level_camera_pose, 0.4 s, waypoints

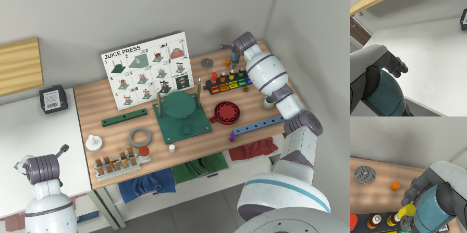R 289 1253 1120, -4 99 -11, 22 11 97, 17, tips 21 39 152, 33 76 154, 8 77 154. L -511 1116 449, 0 100 0, 91 0 -41, 119, tips 21 14 152, 30 -130 154, 6 -130 154. Base. Camera 1406, -1 84 54, 100 1 0
R572813530496599489522511597017t500500500i500500500m500500500 L372779362500600500591500459119t500500500i500500500m500500500 B500500500

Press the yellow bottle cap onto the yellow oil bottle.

R572822530496600491522510597002t503518494i498488496m500490496
